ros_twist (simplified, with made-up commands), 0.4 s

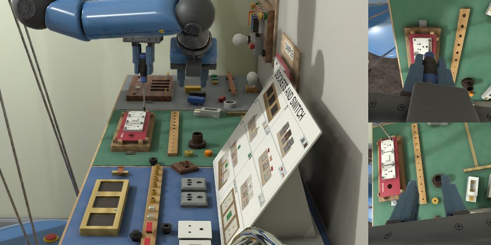R 509 -175 181, 0 67 -75, 100 0 -1, 37. L 387 47 147, 0 0 -100, 98 -17 0, 22. Base. Camera 487 -1382 510, 0 94 -34, 100 0 1

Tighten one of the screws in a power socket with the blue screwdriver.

right_twist: {linear: {x: 0.000, y: 0.000, z: 0.000}, angular: {x: 0.00, y: 0.00, z: 0.00}}
right_gripper: {position: 0.037}
left_twist: {linear: {x: 0.001, y: -0.001, z: 0.000}, angular: {x: 0.00, y: 0.00, z: -0.50}}
left_gripper: {position: 0.000}
cmd_vel: {linear: {x: 0.000, y: 0.000}, angular: {z: 0.000}}
